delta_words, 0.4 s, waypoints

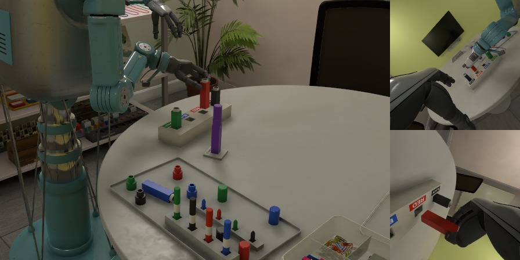R 38 602 1536, 74 41 -53, 58 0 81, 19, tips 15 29 124, 21 63 125, 4 63 125. L -97 513 1802, 19 97 -17, -71 26 66, 96, tips 15 12 123, 21 -106 124, 4 -106 125. Base. Camera 747, 1 45 89, 100 -2 0

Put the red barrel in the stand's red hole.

R left 2 down 8 away 2 tipaway 0 close 14t501512497i500492497m500496499 L right 0 B500500500
